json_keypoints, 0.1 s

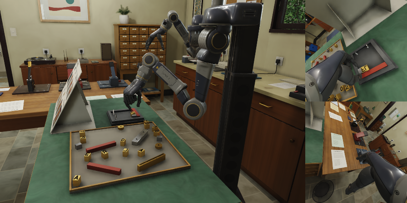R 341 -402 311, 0 0 -100, 97 -26 0, 96, tips 15 -12 123, 21 106 124, 4 106 125, -13 107 122, -28 104 102. L 425 138 77, -14 -10 -99, -90 -40 16, 16, tips 15 -25 124, 15 -68 125, 7 -44 68, -10 -41 60, -22 -41 54. Base. Camera 297 1156 446, 3 -95 -32, -100 -4 2
{"right": {"points": [341.2, -401.1, 431.4, 284.7, -386.8, 311.5, 396.8, -416.4, 311.2], "thumb": [15.0, -12.1, 123.1], "index": [21.1, 105.7, 124.2], "middle": [3.9, 106.3, 125.3], "ring": [-12.6, 106.7, 121.6], "little": [-28.2, 104.4, 102.2]}, "left": {"points": [441.1, 149.6, 195.7, 408.6, 131.1, 80.3, 440.8, 145.3, 74.5], "thumb": [15.3, -25.4, 123.8], "index": [15.5, -68.5, 125.2], "middle": [6.6, -43.8, 67.7], "ring": [-9.6, -40.9, 59.6], "little": [-22.1, -41.0, 53.9]}, "base": [0.0, 0.0, 0.000]}

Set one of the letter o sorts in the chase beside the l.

{"right": {"points": [340.4, -400.6, 431.8, 283.9, -386.3, 311.9, 396.1, -415.9, 311.7], "thumb": [14.9, -12.0, 123.1]}, "left": {"points": [401.0, 191.4, 199.4, 374.8, 178.5, 81.6, 408.3, 192.5, 78.3], "thumb": [15.4, -24.7, 123.8], "index": [15.4, -68.7, 125.2], "middle": [6.6, -43.8, 72.7], "ring": [-9.7, -40.4, 64.0], "little": [-21.1, -39.0, 57.9]}, "base": [-0.1, 0.1, 0.000]}
